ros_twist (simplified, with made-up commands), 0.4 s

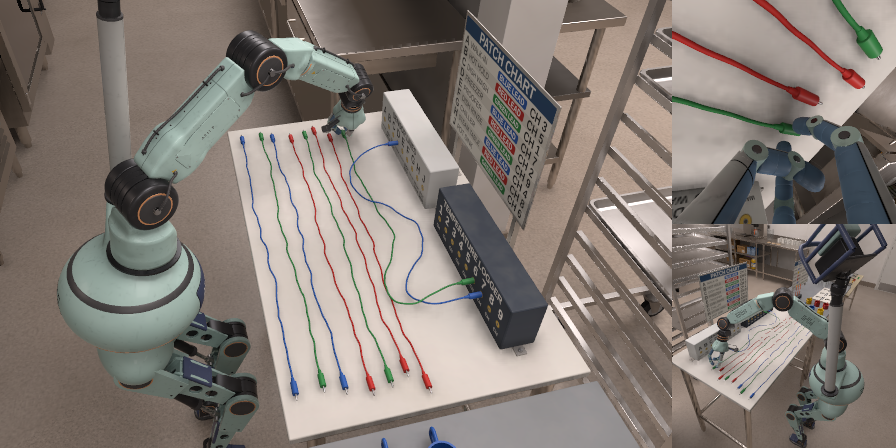R 516 381 20, 1 43 -90, 1 90 43, 29, tips 0 28 103, 17 10 147, -17 9 146. Base. Camera 131 -1050 1037, 18 71 -68, 97 -24 0

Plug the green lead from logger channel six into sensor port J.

twist: {linear: {x: -0.001, y: 0.000, z: -0.018}, angular: {x: 0.00, y: 0.00, z: 0.00}}
gripper: {position: 0.028}
thumb: {thumb_x: 0.000, thumb_y: 0.000, thumb_z: 0.000}
index: {index_x: 0.000, index_y: 0.000, index_z: 0.000}
middle: {middle_x: 0.000, middle_y: 0.000, middle_z: 0.000}
cmd_vel: {linear: {x: 0.000, y: 0.000}, angular: {z: 0.000}}
